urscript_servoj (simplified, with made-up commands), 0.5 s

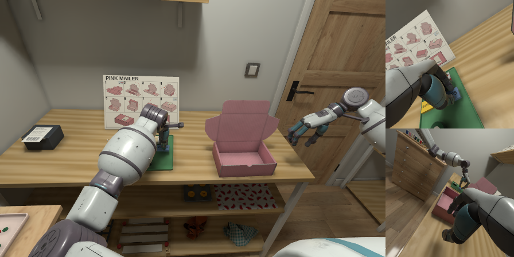R joints 73 44 -35 91 101 -86 -57, 717 -212 152, 0 17 -98, -1 98 17, 50, tips 21 23 153, 30 93 155, 6 93 155. L joints 62 49 -30 94 44 -71 26, 814 392 60, 1 -3 -100, -100 -3 -1, 14, tips 20 -41 153, 29 -73 155, 6 -79 154. Torso joints 469. Base. Camera 89 338 649, 82 -9 -56, -7 -100 6
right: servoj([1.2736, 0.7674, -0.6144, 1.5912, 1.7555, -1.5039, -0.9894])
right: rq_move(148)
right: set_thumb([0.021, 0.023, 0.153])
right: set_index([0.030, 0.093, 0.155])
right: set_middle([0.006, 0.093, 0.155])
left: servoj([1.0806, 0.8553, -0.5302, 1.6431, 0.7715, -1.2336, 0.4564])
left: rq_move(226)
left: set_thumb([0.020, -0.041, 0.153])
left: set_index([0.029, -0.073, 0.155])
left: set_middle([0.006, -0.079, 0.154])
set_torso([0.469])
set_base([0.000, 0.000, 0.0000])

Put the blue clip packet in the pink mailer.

right: set_thumb([0.021, 0.022, 0.153])
left: servoj([1.0904, 0.8568, -0.5264, 1.6485, 0.7778, -1.2497, 0.4548])
left: rq_move(255)
left: set_thumb([0.022, -0.052, 0.150])
left: set_index([0.029, -0.065, 0.152])
left: set_middle([0.006, -0.076, 0.153])
set_base([0.000, 0.000, -0.0001])
